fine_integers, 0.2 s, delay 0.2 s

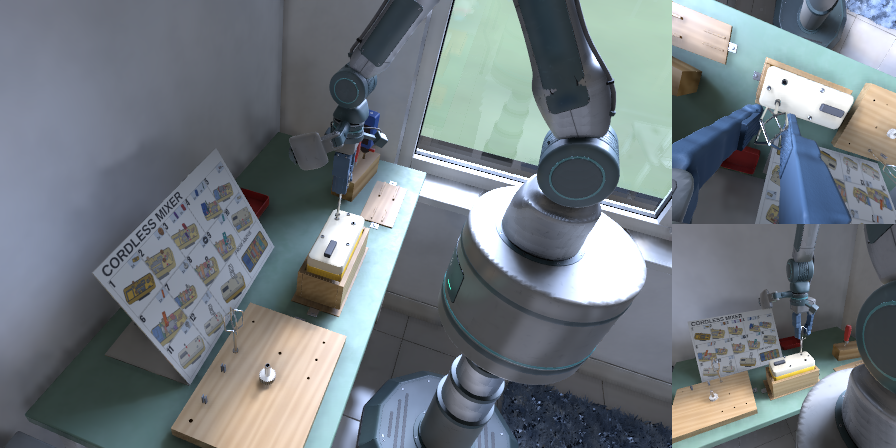R 449 -93 1018, -1 0 -100, 8 100 0, 27. Base. Camera 351 767 1661, 8 -75 -66, -97 -20 10
44897,-9257,101764,-1181,-31341,24,2674,0,0,0

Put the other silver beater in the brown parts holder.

45049,-9234,102941,-3034,-31209,5,0,3,-5,1
